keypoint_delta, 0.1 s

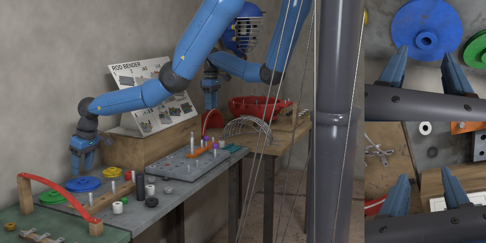R 121 364 1803, 0 100 0, -51 0 -86, 48. L -359 480 1348, -23 96 14, -51 1 -86, 52. Base. Camera 546, -1 23 97, 100 2 0

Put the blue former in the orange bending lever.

R500500500 L501503500498499501498500501 B500500500
